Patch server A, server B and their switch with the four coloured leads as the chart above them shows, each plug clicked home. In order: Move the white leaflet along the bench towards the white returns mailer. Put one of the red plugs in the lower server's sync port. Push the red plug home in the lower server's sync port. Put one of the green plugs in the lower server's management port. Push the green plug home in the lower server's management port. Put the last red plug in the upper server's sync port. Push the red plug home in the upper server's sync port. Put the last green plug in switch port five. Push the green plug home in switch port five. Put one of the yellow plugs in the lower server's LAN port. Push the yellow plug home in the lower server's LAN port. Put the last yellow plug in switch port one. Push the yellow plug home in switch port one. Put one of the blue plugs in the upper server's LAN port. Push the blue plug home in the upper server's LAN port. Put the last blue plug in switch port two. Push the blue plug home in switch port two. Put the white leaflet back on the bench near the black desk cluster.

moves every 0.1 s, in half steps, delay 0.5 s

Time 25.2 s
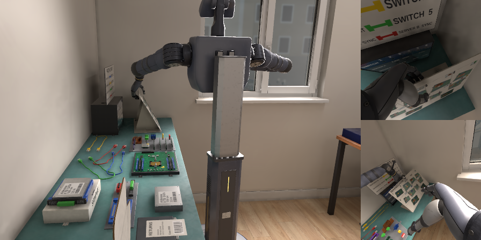C515 R538552717424557471464500593096t515488623i521606624m504606625r487607622l472604602e663528690 L426590766539579547587452511039t515480624i521426625m504426625r488425622l473424609e441534665

hold
hold
L499500499500498500500t500495500i500504500m500505500r500505500l500505500
hold
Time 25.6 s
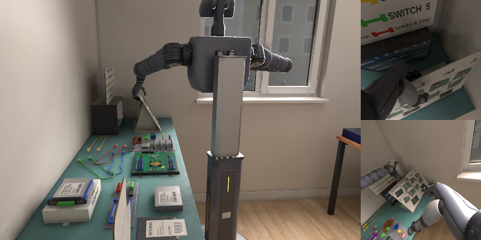C515 R539552717424557471464500593096t515488623i521606624m504606625r487607622l472604602e663528690 L428593768538579547587452511039t515480624i521426625m504426625r488425622l473424609e444535668

Li500504500m500505500r500505500l500505500
Lt500496500i500504500m500505500r500505500l500505500
Lt500496500i500504500m500505500r500505500l500505500
Li500504500m500505500r500505500l500505500
Lt500496500i500504500m500505500r500505500l500505500
